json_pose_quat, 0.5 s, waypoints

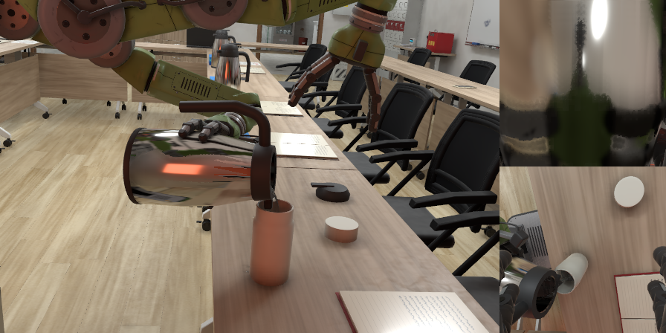R 583 27 298, -20 16 -97, 96 -16 -23, 126, tips 18 -74 147, 18 74 147, -18 74 147, -18 -74 147. L 346 -11 191, -37 -90 -22, -12 -19 98, 116, tips 18 62 148, 18 -70 146, -18 -73 145, -18 65 148. Camera 348 -846 465, 10 95 -31, 99 -8 7
{"right": {"position": [0.583, 0.027, 0.298], "rotation": [0.128, -0.760, -0.637, 0.024], "gripper": 0.126, "thumb": [0.018, -0.074, 0.147], "index": [0.018, 0.074, 0.147], "middle": [-0.018, 0.074, 0.147], "ring": [-0.018, -0.074, 0.147]}, "left": {"position": [0.346, -0.011, 0.191], "rotation": [0.616, 0.763, -0.165, -0.108], "gripper": 0.116, "thumb": [0.018, 0.062, 0.148], "index": [0.018, -0.070, 0.146], "middle": [-0.018, -0.073, 0.145], "ring": [-0.018, 0.065, 0.148]}}

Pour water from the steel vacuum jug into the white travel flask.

{"left": {"position": [0.347, -0.011, 0.195], "rotation": [0.617, 0.762, -0.161, -0.113], "gripper": 0.102, "thumb": [0.018, 0.033, 0.150], "index": [0.018, -0.013, 0.145], "middle": [-0.018, -0.014, 0.145], "ring": [-0.018, 0.013, 0.145]}}
